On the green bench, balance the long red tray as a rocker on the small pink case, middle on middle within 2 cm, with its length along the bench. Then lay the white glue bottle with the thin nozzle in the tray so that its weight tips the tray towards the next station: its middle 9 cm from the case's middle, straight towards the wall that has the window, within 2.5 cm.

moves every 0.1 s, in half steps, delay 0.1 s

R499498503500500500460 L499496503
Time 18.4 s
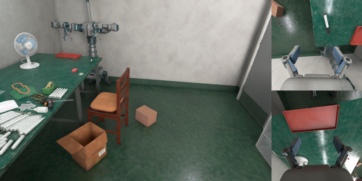C528 R267635857499600499598501478096e209590910 L373629829499600500402499521096e432585883

R496502509502506499460
R491508517505516497460
R487514524510524497460
R485520530513530495475
R486522532513532495500
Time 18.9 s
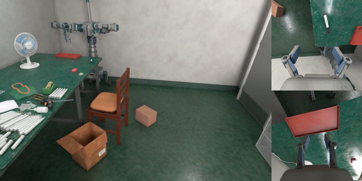C528 R265639862503600507592500460044e206592912 L373629829499600501402499521096e432585883

R489522532512534493500
R491520531512534493500
R491522531514534492500
R493522527513534490500
R495522526511534491500
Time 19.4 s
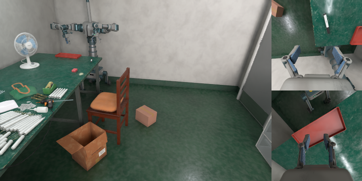C528 R263645869513598515576500435044e201597918 L373629829499600501402499521096e432585883

R497522525511534491500
R498522524510534489500
R497522523509534488500e480514526
R500520519507534489500
R500520516506534487500
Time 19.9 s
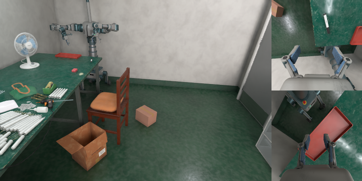C528 R263653875529594516549500413044e195601925 L373629829499600500402499521096e432585883

R500522516506534487500
R499522514506534487500
R500520512505532485500
R501520509502534485500
R501520509503534486500
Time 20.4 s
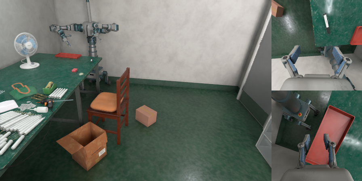C528 R263658877544589510523500403044e189607934 L373629829499600501402499521096e432585883

R500520507503534486500
R499522503501534486500
R498520501499532487500
R498518501499528487500
R498514501499522491500
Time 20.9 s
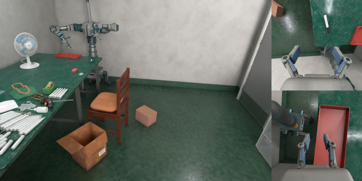C528 R263665878556583496493500400044e186611943 L373629829499600500402499521096e432585883

R499508503499516494500
R499502503500510496500
R498500501
R500500500499502498500
hold
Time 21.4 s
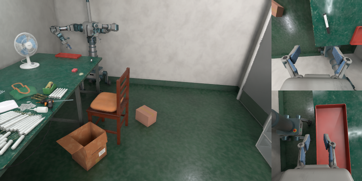C528 R263666878558581491485500401044e185612946 L373629829499600500402499521096e432585883

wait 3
R499496503
R500494504
hold
hold
R501502502
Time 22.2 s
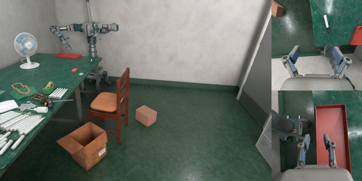C528 R263666878558581491485500401044e184612947 L373629829500600500402499521096e432585883

R500522504
R501542506e503510493
R501550506500502500500
R499550505
R499544505
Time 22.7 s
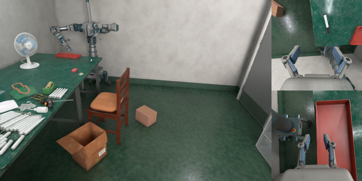C528 R263675879558581491484500401044e185615946 L373629829499600500402499521096e432585883

R499538503
R501528502
R501518502
R501510502
R501506502
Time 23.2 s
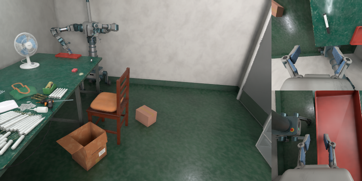C528 R263684879558581491484500401044e186618946 L373629829499600500402499521096e432585883

hold
hold
hold
R499496503500500500460
R499496503500500500460
R501496502500500500460
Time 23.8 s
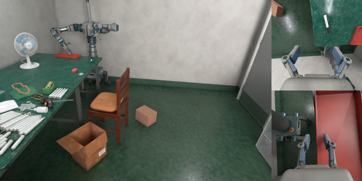C528 R263685879558581491484500401037e186618946 L373629829499600500402499521096e432585883

R501498502500500500470
hold
hold
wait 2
R501470502
R500442500
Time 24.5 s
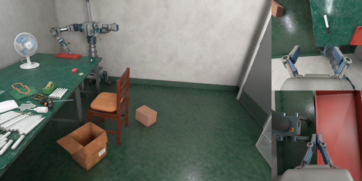C528 R263683879558581491484501401003e185618946 L373629829500600501402499521096e432585883

R502422496498502501500
R505418490500504500500
R511418468500512500500e504470476
R519426447500520500500e514474457
R524428435500526500500e517474450
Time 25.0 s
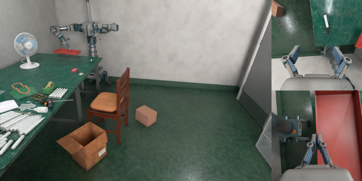C528 R264665874557581487477501403003e186610942 L373629829500600500402499521096e432585883

R525430433497528499500
R525430433497528499500
R525430436497526499500
R521438445498522501500
R518448456498518501500 L499498503
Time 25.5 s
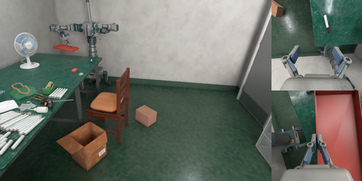C528 R271646855551581473452501412003e192603930 L373629829500600500402499521096e432586883

R512462469497514499500
R508474481497510499500
R504484491
R502488496500502500500
hold
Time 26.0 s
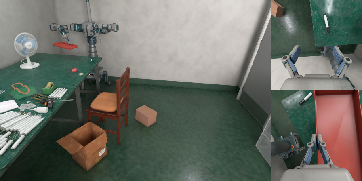C528 R274640849549581468446500416003e194600926 L373629829499600500402499521096e432586883

hold
R499498503498500501500
hold
R499496503
hold
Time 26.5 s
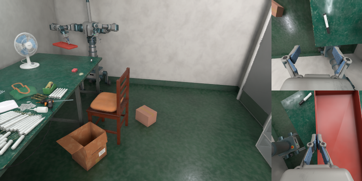C528 R274640849549581468445500416003e194600926 L373629829499600500402499521096e432586883

hold
B500502500
B500506499
B501513498
B501521497
B502529496
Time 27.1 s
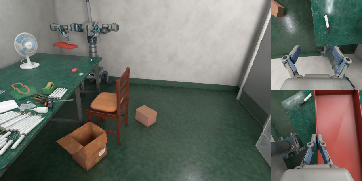C528 R278640848549581468445501417003e199600925 L377628827500600500402500522096e437586881

B502536495
B502542495
B502547494
B503552493
B504557492
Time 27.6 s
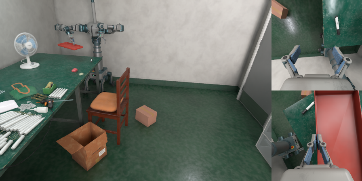C528 R298640843548581467443500418003e221600921 L397629820500600500403500524096e458586872

B504561492
B504565491
B504568491
B504571491
B504572490
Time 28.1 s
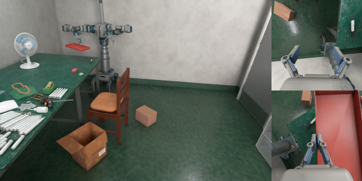C528 R327640834547581465441500420003e253600914 L425629808500600501404499527096e488586858

B504574490
B504573490
B505573490
B505571491
B504569491
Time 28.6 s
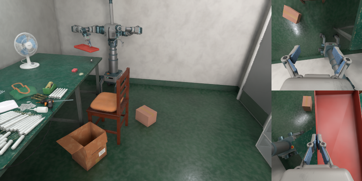C528 R360640823546581464438500422003e288600907 L457629793499600501405499531096e521586841

B504566491
B504563492
B503559492
B503554493
B503548494
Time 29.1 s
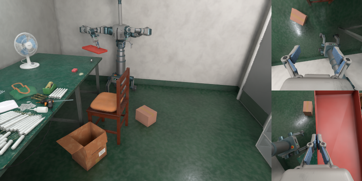C528 R390640811544581462435500424003e318600899 L486629779499600501406499534096e548586826

B502542494
B502536495
B502530496
B501523497
B500516498
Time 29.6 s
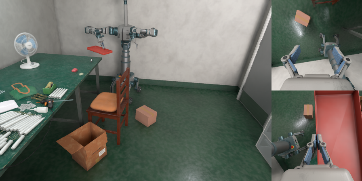C528 R403640806544581462434500425003e334600894 L499629772499600501406499535096e563585817

B500508499
B503504499
B510507496
B521515492
B532523489
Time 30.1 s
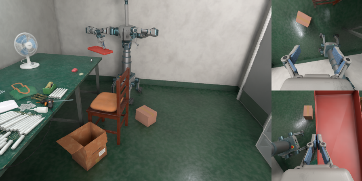C528 R402639803544581460433500426003e337600890 L497628768500600500407500537096e565585810

B541530486
B547535483
B550537481
B552536481
B549533482
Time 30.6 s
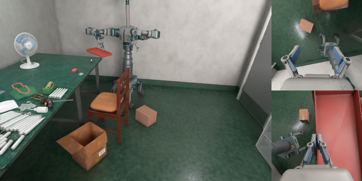C528 R405640776541581458428500430003e344600868 L498629735499600501409499542096e567586775

B545530484
B538526486
B528520490
B518513494
hold
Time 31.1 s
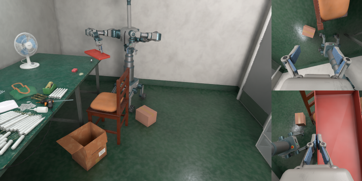C528 R403640757539581457425501433003e346600854 L494629712500600501411499546096e565585749

hold
hold
hold
hold
hold
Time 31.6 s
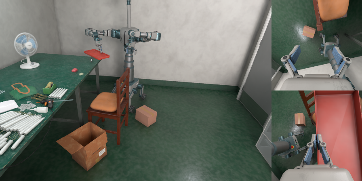C528 R402640758539581457425501433003e346600853 L493629713500600501411500546096e564585749

hold
hold
hold
hold
R479506485500510500500
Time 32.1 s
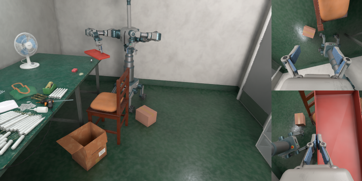C528 R403640758539581457425500433003e346600853 L494629713500600501411499546096e565586749

R457516464499520501500
R440524450499526501500
R430528443499530501500
R424530443497532500500
R421530443497534500500
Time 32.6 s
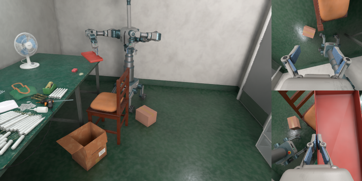C528 R387647745528581449412501452003e348603849 L494629713500600501411499546096e565586749

R420530445499534501500
R420530445499534501500e516506460
R420530448499534501500
R418528449497534503500
R418530452497534503500
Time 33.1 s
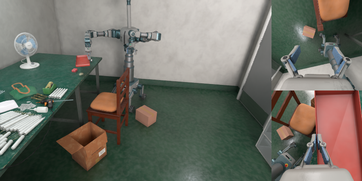C528 R363657728510581442401501484003e352606840 L494629713500600501411499546096e565586749

R420528453499534501500
R427526460499530501500
R437520467497526503500
R454512478497518503500
R473506488499512501500
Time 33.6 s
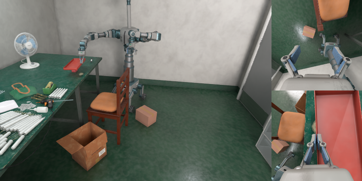C528 R347663719497581441400500506003e357610831 L494629713500600501411499546096e565586749

R484500493500508503500
R493498496
R497496500500502500500
hold
hold
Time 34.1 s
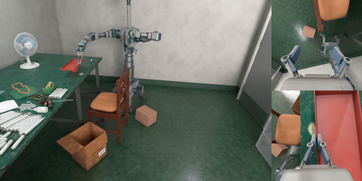C528 R345664718495581441400500509003e359611829 L494629713500600501411499546096e565586749

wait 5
R500520506
R497544509
R496550507500500503500
R497536506
R501526504
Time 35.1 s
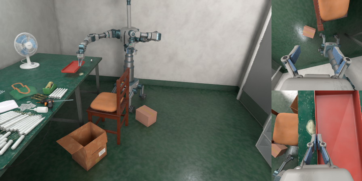C528 R344673718495581442400500509003e360615828 L494629713500600501411499546096e565586749

R501516504
R501510504
R500506503
hold
hold
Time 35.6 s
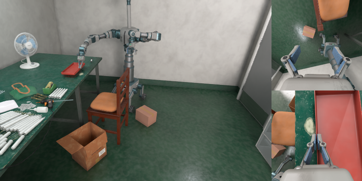C528 R344677718494581441400499509003e360617828 L494629713500600501411499546096e565586749

hold
R501498504500500497511
hold
hold
hold
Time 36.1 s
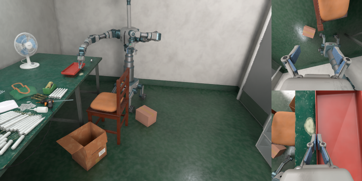C528 R345677718495581441400500509003e360617828 L494629713500600501411499546096e565586749

hold
hold
hold
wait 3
R500466503
R500438506
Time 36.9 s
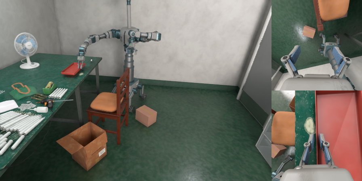C528 R345677718495581442400500509017e360616828 L494629713500600501411499546096e565586749

R496422513499504501500
R492426526501508501500
R480438550503518500500
R472452573503528500500
R468462588503534500500e464464566
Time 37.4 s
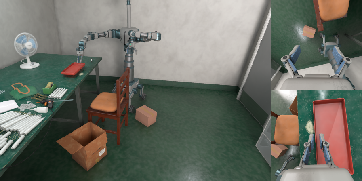C528 R341660726488581443402499519017e352606839 L494629713500600501411499546096e565586749

R468464591503536497500e470466566
R469464592503536497500
R472466592504534499500
R475466592504534499500
R475464592504536499500
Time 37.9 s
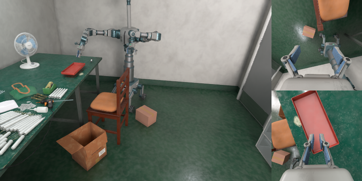C528 R334650749472582450413500549017e345599858 L494629713500600501411499546096e565586749

R476464594504536499500
R480466592504534499500
R485468585503532497500
R489472572503528497500
R492480551504520499500
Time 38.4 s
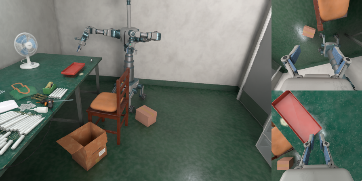C528 R328642773460583462432501573017e343596874 L494629713500600501411499546096e565586749

R495488534503512500500
R498492520503508500500
R500494511
hold
R501496501500500500500
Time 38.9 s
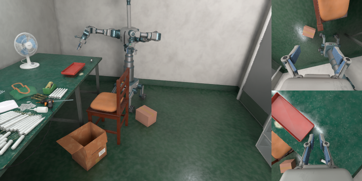C528 R327639779457584467439499579017e342596877 L494629713500600501411499546096e565586749

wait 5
R503498500
hold
hold
hold
E505500
E520500
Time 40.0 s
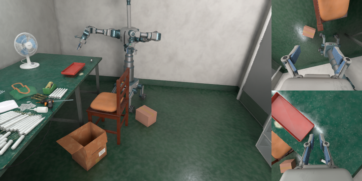C528 R327640779457584467438499579017e342596876 L494629713500600501411499546096e565586749

E544501
E572502
E599502
E624502
E644503
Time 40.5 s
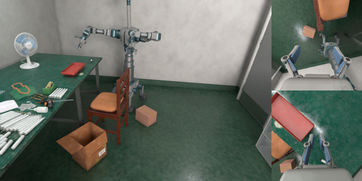C528 R327640779457584467438500579017e342596876 L494629713500600501411499546096e565586749

E660503
E670503
E675503
E674503
E668503
